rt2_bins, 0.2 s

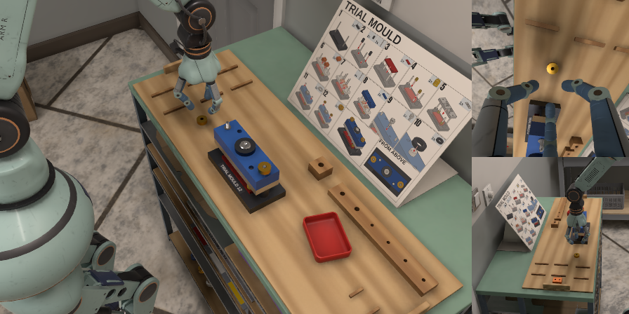R 370 -161 98, 1 0 -100, 77 -64 1, 43, tips 0 -30 147, 25 15 146, -25 15 146. Base. Camera -225 -749 848, 51 42 -75, 62 -79 -2

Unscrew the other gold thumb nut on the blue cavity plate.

0 121 108 143 129 127 50 178 128 128 128 128 128 128 128 128 128 128 128 128
